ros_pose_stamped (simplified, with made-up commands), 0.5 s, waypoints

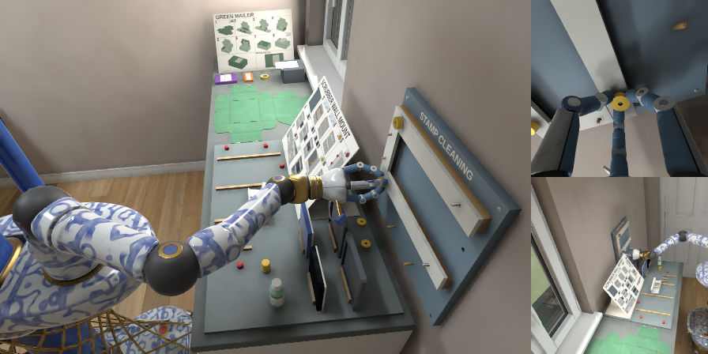R 821 64 225, 100 0 0, 0 76 -64, 19, tips 0 -17 146, 16 9 147, -16 8 146. Base. Camera 514 -517 801, 3 74 -67, 100 -8 -4
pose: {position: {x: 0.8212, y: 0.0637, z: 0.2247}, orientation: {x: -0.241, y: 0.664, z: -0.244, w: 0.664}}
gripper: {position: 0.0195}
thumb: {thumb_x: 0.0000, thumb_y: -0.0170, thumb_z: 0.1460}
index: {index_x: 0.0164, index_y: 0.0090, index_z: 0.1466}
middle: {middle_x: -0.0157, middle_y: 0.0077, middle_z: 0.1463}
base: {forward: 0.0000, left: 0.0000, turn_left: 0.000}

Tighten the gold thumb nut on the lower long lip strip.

pose: {position: {x: 0.8209, y: 0.0651, z: 0.2209}, orientation: {x: -0.480, y: 0.518, z: -0.481, w: 0.519}}
gripper: {position: 0.0299}
thumb: {thumb_x: 0.0000, thumb_y: -0.0238, thumb_z: 0.1456}
index: {index_x: 0.0224, index_y: 0.0118, index_z: 0.1467}
middle: {middle_x: -0.0215, middle_y: 0.0111, middle_z: 0.1459}
base: {forward: 0.0000, left: -0.0001, turn_left: 0.000}
